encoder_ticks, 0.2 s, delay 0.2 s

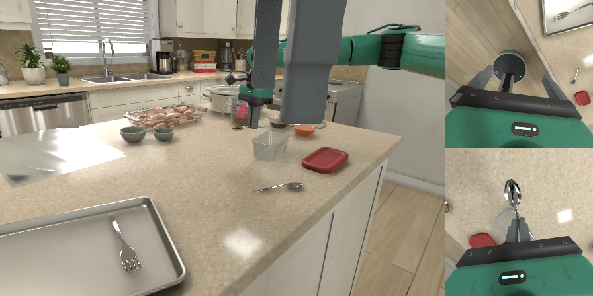R joints 59 97 -65 87 94 -84 -44, 414 -732 108, 1 0 -100, 56 -83 0, 6. L joints 111 9 -84 91 -69 99 -95, 496 -71 325, 0 0 -100, 0 -100 0, 110. Torso joints 683. Camera 540 127 351, -3 -93 -35, -100 2 3
2723,3150,1310,3035,3116,1088,1552,6,3310,2152,1095,3087,1263,3170,966,110,683

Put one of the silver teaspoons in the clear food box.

2756,3214,1242,3047,3145,1117,1313,1,3309,2152,1095,3087,1263,3170,966,110,683
